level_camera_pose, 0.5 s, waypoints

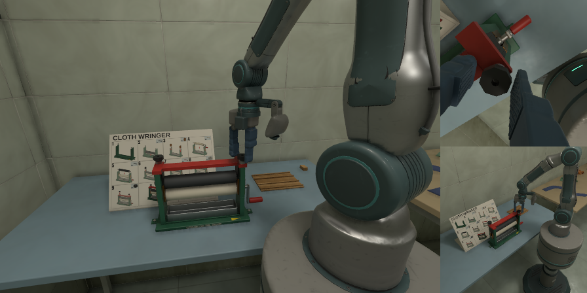R 81 245 597, 0 100 -1, 72 0 -69, 43. Base. Camera 481, -1 33 95, 100 2 0
R520561399500600499572500431043 B500500500

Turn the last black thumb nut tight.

R520561403501600500600499493024
